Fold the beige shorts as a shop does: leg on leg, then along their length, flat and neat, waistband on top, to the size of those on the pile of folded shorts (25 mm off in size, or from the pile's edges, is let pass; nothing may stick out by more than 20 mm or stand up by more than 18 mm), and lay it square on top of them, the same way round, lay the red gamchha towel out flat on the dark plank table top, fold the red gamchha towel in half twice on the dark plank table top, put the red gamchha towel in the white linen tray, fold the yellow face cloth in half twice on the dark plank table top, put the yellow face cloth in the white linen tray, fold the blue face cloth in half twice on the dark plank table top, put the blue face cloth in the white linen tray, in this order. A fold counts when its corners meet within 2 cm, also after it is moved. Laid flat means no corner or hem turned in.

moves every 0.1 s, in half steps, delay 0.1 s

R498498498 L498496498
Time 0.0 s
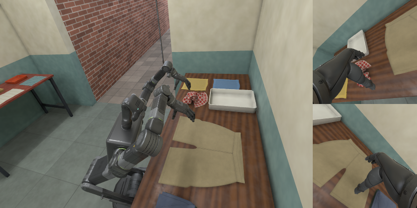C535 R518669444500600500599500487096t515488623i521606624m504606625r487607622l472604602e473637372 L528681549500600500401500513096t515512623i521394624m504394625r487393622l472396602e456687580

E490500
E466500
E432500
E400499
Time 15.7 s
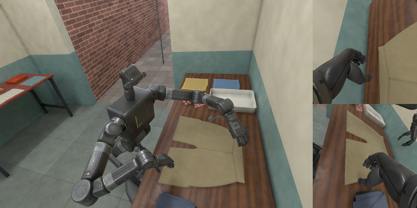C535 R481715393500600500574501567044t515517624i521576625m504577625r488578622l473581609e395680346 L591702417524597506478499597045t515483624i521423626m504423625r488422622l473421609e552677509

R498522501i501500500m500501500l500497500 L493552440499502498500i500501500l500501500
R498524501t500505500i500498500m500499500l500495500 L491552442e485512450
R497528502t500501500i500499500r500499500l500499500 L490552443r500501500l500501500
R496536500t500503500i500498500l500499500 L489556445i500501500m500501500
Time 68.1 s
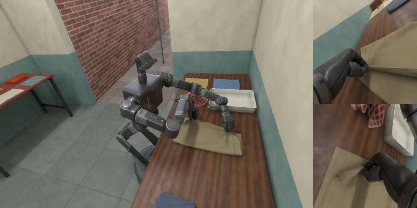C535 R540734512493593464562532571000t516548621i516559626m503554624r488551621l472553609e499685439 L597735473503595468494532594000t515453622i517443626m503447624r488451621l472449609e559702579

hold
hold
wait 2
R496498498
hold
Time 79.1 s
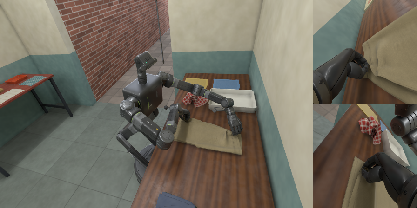C535 R525739520509600497554498584000t516546620i520559625m504557624r488555622l472557609e487692425 L609737467516597480500520598000t516454620i520442625m504443624r488444622l472442610e562698565

Rt503522489m500492497l500499500 Lt503479489m500508497r500502500
Rt503522488l500499500 Li498519493r500502500
Ri499481493m501492497r500499500l500499500 Lt502478489l500501500
Rt503523488m501492497l500499500 Li497519492m501507497r500502500l500502500
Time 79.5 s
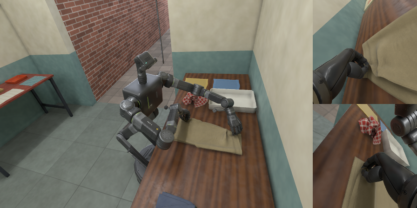C535 R525739520509600497554498584000t516546621i521559625m503556624r488553622l472555609e487692425 L609737467516597480500520598000t517454620i522442625m504446624r488447622l472445610e562698565

Rm501491496r500499500l500499500 Lt502477488i497520492r500502500
Ri498481492r500499500l500498500
Rt503524487i498480492r500499500 Lm500507497l500501500
Rr500499500 Lt504477487i504521491
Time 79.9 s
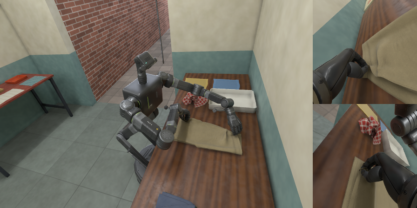C535 R525739520509600497554498584000t517546621i522558626m504556625r488552622l472554610e487692425 L609737467516597480500520598000t515454621i516442626m504447624r488449622l472447610e562698565

Lt504476487m501507497
Rt502525487m500491496r500499500 Li501522491r500501500l500501500
Li495521491
Rl500499500
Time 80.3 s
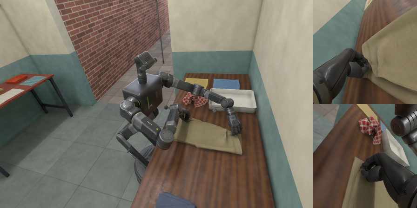C535 R525739520509600497554498584000t518547621i525557626m504554624r488551622l472553609e487692425 L609737467516597480500520598000t518453621i523442626m504449623r488450622l472448610e562698565

Ri495481491m501491496r500499500 Lr500501500
R498496501498500501500t502524486i495480491 L499496498m500505498
R497494502497500502500 L502494499497498499500t501476487
R496492505495500503500i491483493 L503492501
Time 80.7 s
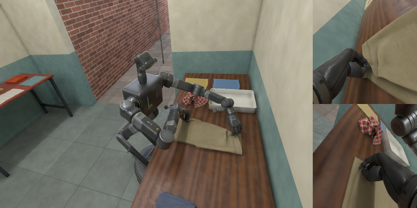C535 R525739520508600496554499584000t518548621i530554625m504555625r488550622l472552609e487692425 L609737467516597480499520598000t518453621i523442626m504450623r488451622l472448610e562698565

R494492506492500503500 L503492501497498499500i497522491l501501500
R494492506492500503500l500499500 L503492501497498499500t502475486i497523490
R494492506492500503500i498481491e520480513 L504492500496498500500
R496492505492500503500i499480491e517482513 L504492500496498500500t502475486r500501500
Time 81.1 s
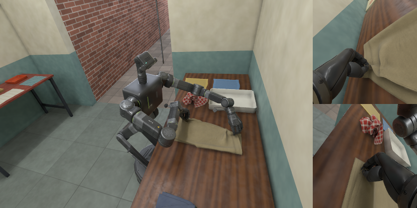C535 R524738521506599491554504584000t514549620i520557626m503555625r488550622l472551609e490690428 L610736467516596479498522598000t517453621i521442626m504450623r488451622l473449610e562699565

R494494506492500503500e517484515 L504492500
R494494506492500503500m502490495e514488515 L503492501497498499500
R494494506492500503500r500499500 L503496501496498500500
R494494506492500503500t503523487 L503496501496498500500
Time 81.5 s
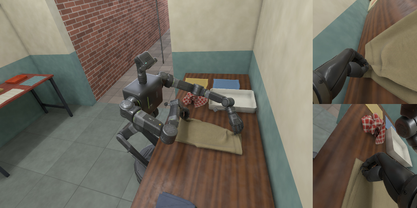C535 R524737522504599486554510583000t516549620i525556626m504555625r488550622l472551609e493687430 L611735467516596476497524597000t517453621i521442626m504450623r488452622l473449610e562699565

R496496505492500503500m500489495 L503496501497498499500
R494496506492500503500 L503494501496498498500
R494496506492500503500 L503496501
R494498506492500503500 L504496500496498500500
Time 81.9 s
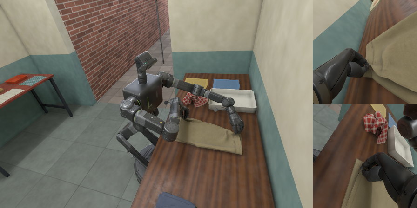C535 R523736523502598480554515583000t516549620i525556626m503555626r488549622l472551609e496685434 L612735467516595474496527596000t517453621i521442626m504450623r488452622l473449610e562699566

R494500506492500503500 L503498498496498500500
R494500506492500503500e509506518 L502498499496498500500
R494498506494500502500e506514520 L503500501497498499500
R494498506494500502500e505518518 L503498501497498499500
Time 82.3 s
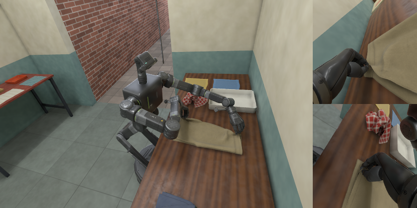C535 R522736524500597475554521582000t516549620i525556626m503555626r488549622l472551609e498684437 L613735467516594472494530595000t517453621i521442626m504450623r488452622l473449610e561700566

R494500506491500501500e504516521 L503498501497498499500
R494502506491500501500e505516523 L503500501496498500500
R494500506492500503500e504516521 L503500501496498500500
R494502506492500503500e504518521 L503502501497498499500
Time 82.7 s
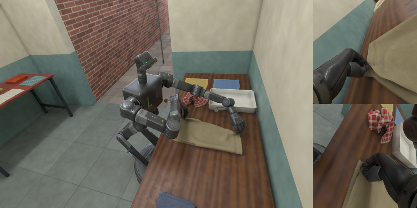C535 R522737525499595470553526581000t516549620i525556626m503555626r488549622l472551609e499687441 L615735467517594470493532594000t517453621i521442626m504450623r488452622l473449610e561701566

R494502506492500503500e504514521 L503500498497498499500
R494504506492500503500 L504500500497498499500
R494502506492500503500 L502500499496498500500
R495502503 L500500500
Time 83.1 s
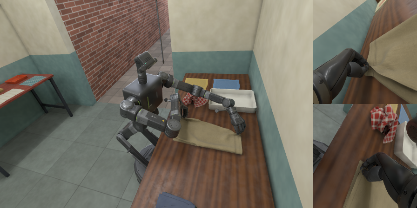C535 R521738526497594465553531579000t516549620i525556626m503555626r488549622l472551609e500690445 L616736467517593468492534594000t517453621i521442626m504450623r488452622l473449610e560701566

R497500502496500500500 L500500500497498499500
hold
hold
hold
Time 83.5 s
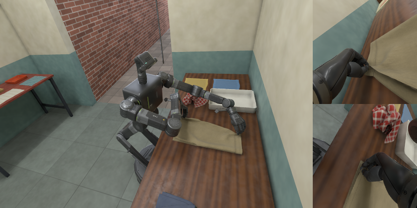C535 R521738526496593463552533578000t516549620i525556626m503555626r488549622l472551609e501689447 L616736467517593467491535593000t517453621i521442626m504450623r488452622l473449610e560702566

hold
R497498502t503521489i495482492m501490495 Lt502477487i498522491r500499500
Rt501511495i496488495m501494497r500503500l500503500 Lt500487494i499516494m501501499r500496500l499497500
R498498504t500491502i497500498m501504499r500507500l500510500 L497498502t496505501i497503498m500493502r500489501l499491500
R499498503t500488504i498501500m501502500r500508500l501506500 Lt496510503i494501499m500493502r500492500l500496499
R500496504t500481504i498506500m501507500r500510500l500508500 L498496504t497518504i497495499m500487503r500490500l500490500
